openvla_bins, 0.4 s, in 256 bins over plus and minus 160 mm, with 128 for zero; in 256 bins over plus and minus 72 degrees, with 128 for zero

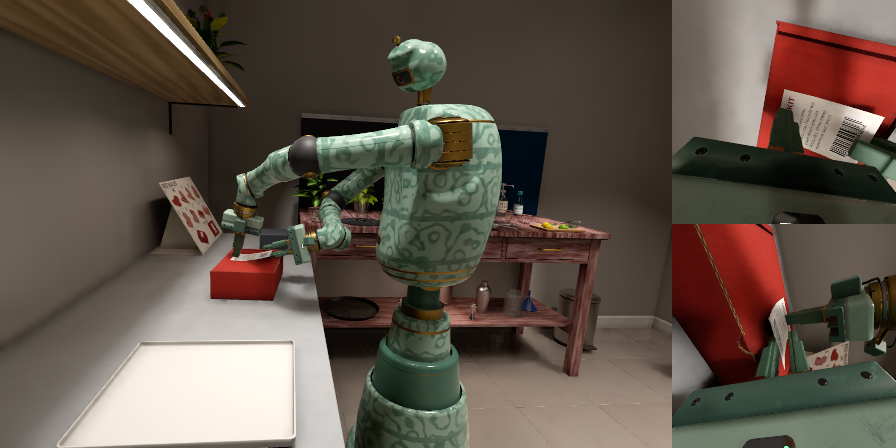R -204 82 1149, -98 22 -1, -21 -96 -18, 14. L -298 85 1147, -25 94 24, 97 24 8, 0. Base. Camera 384, 5 -98 -17

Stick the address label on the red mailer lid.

128 128 128 128 128 128 33 128 128 128 128 128 128 0 128 128 128
